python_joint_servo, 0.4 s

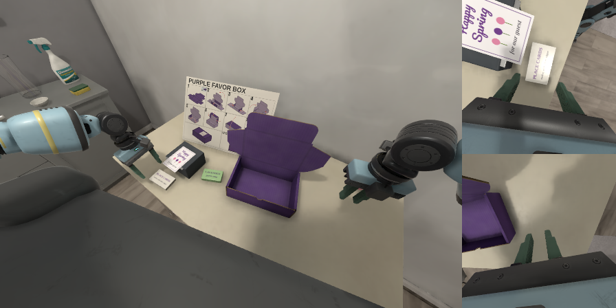R joints 115 49 -98 113 90 -84 64, 453 -222 168, -1 1 -100, -1 -100 -1, 25. L joints 102 83 -101 103 100 -67 -86, 386 449 68, -4 -26 -96, -98 19 -1, 74. Torso joints 444. Base. Head 20 50. Camera 165 26 573, 60 22 -77, 34 -94 0
right.servo_j([2.005, 0.860, -1.702, 1.971, 1.571, -1.463, 1.115])
right.gripper.move(0.025)
left.servo_j([1.773, 1.454, -1.768, 1.799, 1.747, -1.161, -1.502])
left.gripper.move(0.074)
torso.move(0.444)
base.move(0.000, 0.000, 0.000)
head.move(0.351, 0.872)

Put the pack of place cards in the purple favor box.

right.servo_j([2.005, 0.860, -1.702, 1.970, 1.571, -1.463, 1.114])
left.servo_j([1.710, 1.409, -1.789, 1.772, 1.733, -1.084, -1.497])
left.gripper.move(0.071)
